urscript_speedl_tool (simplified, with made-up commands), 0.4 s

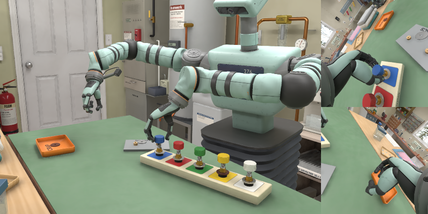R -231 283 1089, 16 98 -8, -43 0 -90, 14, tips 14 20 90, 14 58 92, 6 36 62. L -1 320 930, 1 100 0, 98 -1 21, 33, tips 13 -17 104, 20 -62 105, 6 -62 105. Base. Camera 1263, 0 23 97, 100 0 0

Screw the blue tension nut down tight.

right: speedl(in_tool([-0.001, -0.001, 0.000, 0.00, 0.00, 0.00]), a=5)
right: rq_move(208)
right: set_thumb([0.000, 0.000, 0.000])
right: set_index([0.000, 0.000, 0.000])
right: set_middle([0.000, 0.000, 0.000])
left: speedl(in_tool([0.000, -0.003, 0.001, 0.01, 0.00, -1.55]), a=5)
left: rq_move(175)
left: set_thumb([-0.001, -0.009, 0.000])
left: set_index([0.000, 0.015, 0.000])
left: set_middle([0.000, 0.013, 0.001])
set_base([0.000, 0.000, 0.000])
